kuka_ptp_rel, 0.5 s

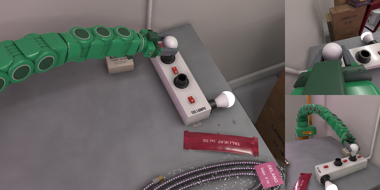R joints -9 26 -3 9 93 -6 -84, 1093 164 897, 92 -8 -39, -8 -100 2, 58. Camera 561 -726 2169, 23 48 -84, 92 -39 3

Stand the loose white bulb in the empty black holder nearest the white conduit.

PTP_REL {A1 -6.19, A2 3.70, A3 0.98, A4 -6.31, A5 19.90, A6 -8.03, A7 -16.90}
GRIP(53.7)
